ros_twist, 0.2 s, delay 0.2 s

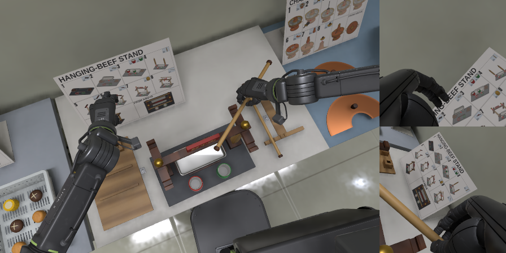R 469 -40 319, -2 3 -100, 72 70 1, 7, tips 13 33 105, 19 53 106, 3 52 106, -8 34 56, -18 33 50. L 522 341 371, 34 -3 -94, -94 8 -34, 40, tips 12 -13 104, 20 -65 105, 5 -66 105, -8 -33 56, -18 -33 50. Base. Camera 229 201 1047, 27 -7 -96, -25 -97 0

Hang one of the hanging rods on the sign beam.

right_twist: {linear: {x: -0.020, y: 0.206, z: -0.005}, angular: {x: -0.08, y: 0.06, z: -0.64}}
right_gripper: {position: 0.000}
right_thumb: {thumb_x: 0.000, thumb_y: 0.000, thumb_z: 0.000}
right_index: {index_x: 0.000, index_y: 0.000, index_z: 0.000}
right_middle: {middle_x: 0.000, middle_y: 0.000, middle_z: 0.000}
right_ring: {ring_x: 0.000, ring_y: 0.000, ring_z: 0.000}
right_little: {little_x: 0.000, little_y: 0.000, little_z: 0.000}
left_twist: {linear: {x: 0.000, y: 0.000, z: 0.000}, angular: {x: 0.00, y: 0.00, z: 0.00}}
left_gripper: {position: 0.040}
left_thumb: {thumb_x: 0.000, thumb_y: 0.000, thumb_z: 0.000}
left_index: {index_x: 0.000, index_y: 0.000, index_z: 0.000}
left_middle: {middle_x: 0.000, middle_y: 0.000, middle_z: 0.000}
left_ring: {ring_x: 0.000, ring_y: 0.000, ring_z: 0.000}
left_little: {little_x: 0.000, little_y: 0.000, little_z: 0.000}
cmd_vel: {linear: {x: 0.000, y: 0.000}, angular: {z: 0.00}}
